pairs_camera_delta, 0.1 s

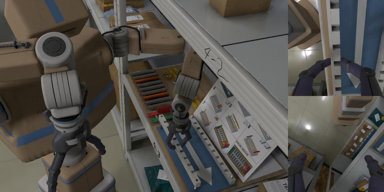R -154 169 725, -1 77 64, 67 -47 57, 126, tips 0 -74 146, 0 74 147. L 137 203 1255, -1 77 64, 95 -20 25, 14, tips 0 15 146, 0 -16 146. Base. Camera 1046, 0 -77 -64

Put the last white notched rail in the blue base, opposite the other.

R: position x=+0 y=+0 z=+0 rotation rx=-0.1 ry=+0.0 rz=+0.0 | L: position x=+0 y=+2 z=+0 rotation rx=+0.0 ry=+0.3 rz=+0.4 grip=-14 thumb thumb_x=+0 thumb_y=-13 thumb_z=-5 index index_x=+0 index_y=+19 index_z=-8
